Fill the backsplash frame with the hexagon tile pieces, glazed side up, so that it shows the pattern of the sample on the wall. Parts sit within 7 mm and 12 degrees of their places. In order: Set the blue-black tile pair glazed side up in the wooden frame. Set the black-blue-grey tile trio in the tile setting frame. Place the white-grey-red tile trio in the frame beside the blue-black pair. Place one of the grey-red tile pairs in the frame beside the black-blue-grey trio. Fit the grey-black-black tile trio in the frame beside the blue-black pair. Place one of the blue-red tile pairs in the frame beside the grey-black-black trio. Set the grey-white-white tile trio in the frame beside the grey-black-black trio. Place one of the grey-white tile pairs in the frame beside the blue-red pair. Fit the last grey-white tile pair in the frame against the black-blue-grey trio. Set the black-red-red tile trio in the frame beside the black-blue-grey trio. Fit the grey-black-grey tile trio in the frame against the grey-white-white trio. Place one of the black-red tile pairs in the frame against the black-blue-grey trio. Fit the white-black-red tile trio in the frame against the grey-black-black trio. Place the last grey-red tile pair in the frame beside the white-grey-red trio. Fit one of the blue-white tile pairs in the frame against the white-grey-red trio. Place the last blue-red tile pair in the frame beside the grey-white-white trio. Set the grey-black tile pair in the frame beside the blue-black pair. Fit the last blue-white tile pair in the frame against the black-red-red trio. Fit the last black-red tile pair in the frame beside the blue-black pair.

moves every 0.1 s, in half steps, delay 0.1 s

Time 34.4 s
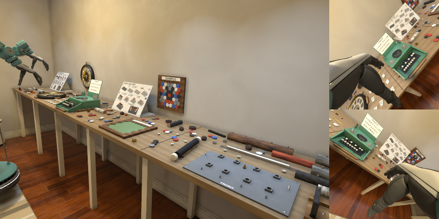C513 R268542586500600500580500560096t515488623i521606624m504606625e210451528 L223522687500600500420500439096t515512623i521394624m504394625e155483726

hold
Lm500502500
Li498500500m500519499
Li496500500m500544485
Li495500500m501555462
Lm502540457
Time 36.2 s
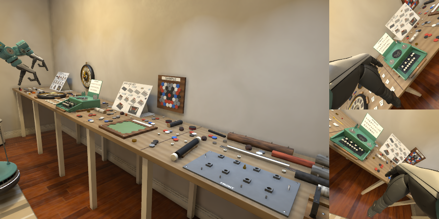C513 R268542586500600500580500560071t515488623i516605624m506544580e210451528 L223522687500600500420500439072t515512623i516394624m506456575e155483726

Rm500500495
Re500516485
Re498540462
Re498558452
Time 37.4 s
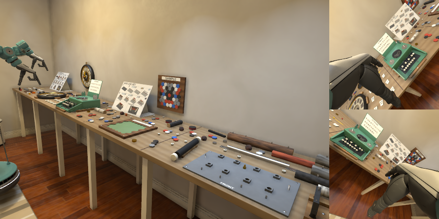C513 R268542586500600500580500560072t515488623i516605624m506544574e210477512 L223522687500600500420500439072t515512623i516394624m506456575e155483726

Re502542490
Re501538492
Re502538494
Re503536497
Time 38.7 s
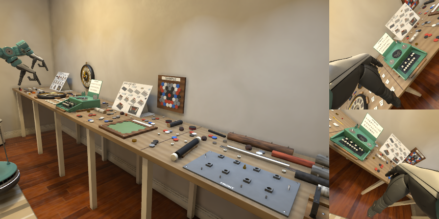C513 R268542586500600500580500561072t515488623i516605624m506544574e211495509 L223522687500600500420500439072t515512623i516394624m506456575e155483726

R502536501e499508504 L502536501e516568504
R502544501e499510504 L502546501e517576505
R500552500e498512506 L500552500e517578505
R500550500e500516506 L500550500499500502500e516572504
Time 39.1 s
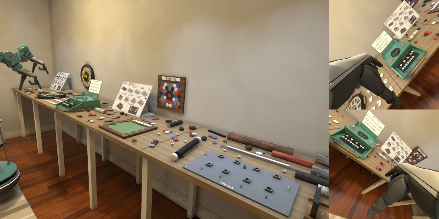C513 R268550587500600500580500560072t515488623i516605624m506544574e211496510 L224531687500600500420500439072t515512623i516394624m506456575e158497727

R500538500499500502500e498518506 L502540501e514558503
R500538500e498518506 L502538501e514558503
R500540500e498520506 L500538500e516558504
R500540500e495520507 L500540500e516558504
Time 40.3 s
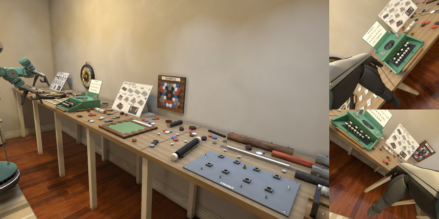C513 R268577587499600500580501560072t515488623i516605624m506544574e209507515 L224557687499600499420499439072t515512623i516394624m506456575e168533730

R500520500e488500514 L498518499501500498500e512516507
R498508499e491492512
R498500499e496490505 L499498497
hold
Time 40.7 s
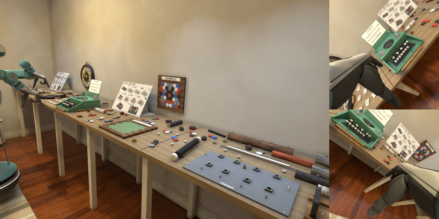C513 R268580587500600500580500560072t515488623i516605624m506544574e207507518 L223560687500600500420500439072t515512623i516394624m506456575e170537732

hold
hold
R502502505503496499500t500503501i500497501
R509502514503490497500t500509501i500492501
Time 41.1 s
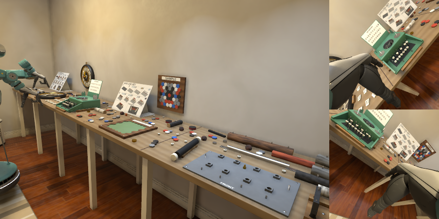C513 R268580587500600500579500561072t515488623i516605624m506544574e207507518 L223560687500600500420500439072t515512623i516394624m506456575e170536732

R524500538504474495500t500511501i500489501
R540500561504456495500t500512500i500488499
R553502584501440496500t500510497i499487491
R562502598501430498500t500511491i500486484
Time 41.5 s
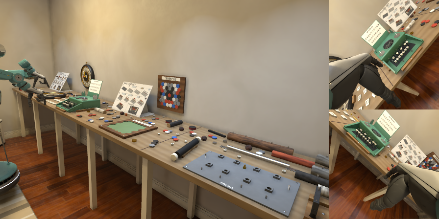C513 R274580596502600503563496578051t515501624i516591624m506544574e215512519 L223560687500600500420500439072t515512623i516394624m506456575e170536732

R562502603500428500500t501512483i501489485
R560502597500430500500t500509486i500497493
R557502594501432498500t499504492i500497497e605630620
R553514592501434498500t500504497e588590636
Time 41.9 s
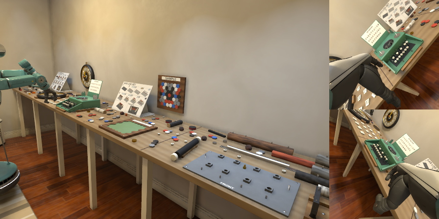C513 R287580617500600504516496599030t516515609i516578609m506544574e242541531 L223560687500600500420500439072t515512623i516394624m506456575e170537732

R549528588501440498500t500501501i500499499
R534548565498456499500t501506498i501495498m500500498
R521558539498474499500t500500499i500499500m501500500
R509546514501488498500t500503498i500496499m500500499
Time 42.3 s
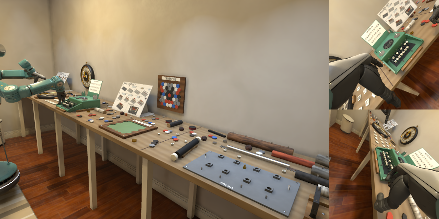C513 R296587633498600504478495597025t516519607i517574607m506544573e256556558 L223560687500600500420500439072t515512623i516394624m506456575e170536732

R503530503t500499500i500502501m500500501
R500514500
hold
hold
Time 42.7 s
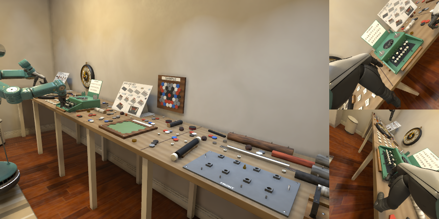C513 R297593634499600505474495597025t516519607i517575608m506544574e257559562 L223560687500600500420500440072t515512623i516394624m506456575e170536732

hold
B502499499
B508497497
L502502501 B517493493
B527489490
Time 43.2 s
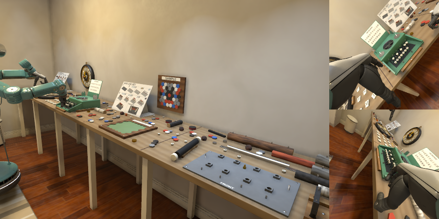C513 R299592634499600505475495597026t516519607i517575608m506544574e258559561 L226560687500600500420500440072t515512623i516394624m506456575e172536732

B536485487
B543482484
B548479481
B553477479
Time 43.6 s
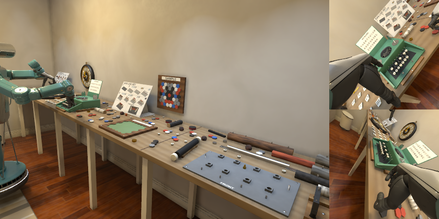C513 R317592631499600505480495598026t516519607i517575608m506544574e271559560 L247560687500600500417500444072t515512623i516394624m506456575e192537734

B557475477
B560474476
B562474476
B562474476
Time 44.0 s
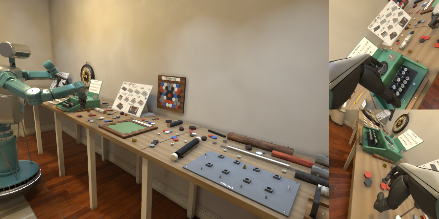C513 R345593624500600505487495599026t516519607i517575608m506544574e294559557 L279560685500600500414500450072t515512623i516394624m506456575e227537736

B560474477
B556475478
B552477479
B548480481
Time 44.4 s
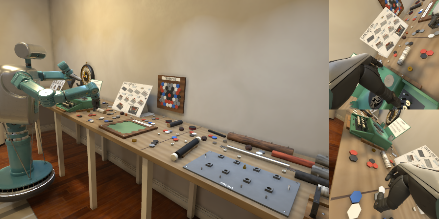C513 R373593615500600505494495600026t516519607i517575608m506544574e317559552 L312560680500600500410500456072t515512623i516394624m506456575e263536735

B542483484
B534486487
B525489490
B517493493
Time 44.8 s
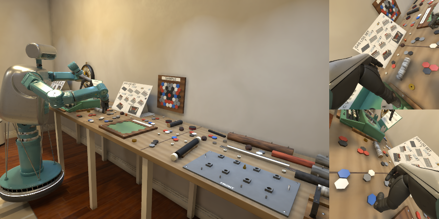C513 R392593608500600505498495600026t516519607i517575608m506544574e334559547 L333560676500600500408500460072t515512623i516394624m506456575e289536733

B508497497
hold
hold
hold
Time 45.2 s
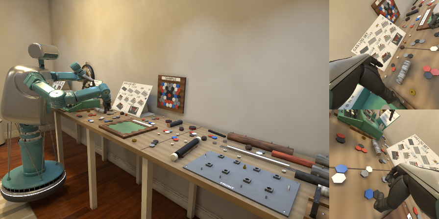C513 R394592606500600505499495600026t516519607i517575608m506544574e338559546 L336560675500600500408500461072t515512623i516394624m506456575e296536732

hold
hold
hold
R501508498
R503518497500498500500
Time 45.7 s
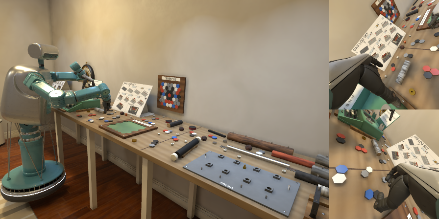C513 R394593606500600505499495600026t516519607i517575608m506544574e338559546 L336560675500600500408500461072t515512623i516394624m506456575e295537732

R504534495500496500500
R502546494497496501500
R501540496
R501526498
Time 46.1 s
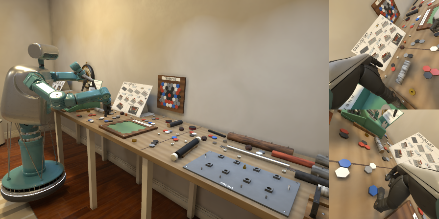C513 R395600605499600504497496600026t516519607i517575608m506544574e337561547 L336560675500600500408500461072t515512623i516394624m506456575e295537732

R500512500501500498500
hold
hold
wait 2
R500510500500498500500
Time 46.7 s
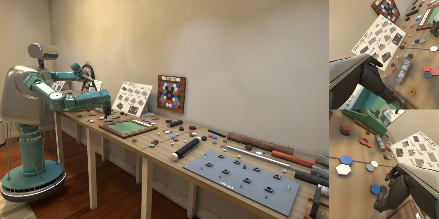C513 R395603605500600504497496600026t516519607i517575608m506544574e337562547 L336560675500600500408500461072t515512623i516394624m506456575e295537732

R500522500
R500532500499498502500
R500534500
R500532500
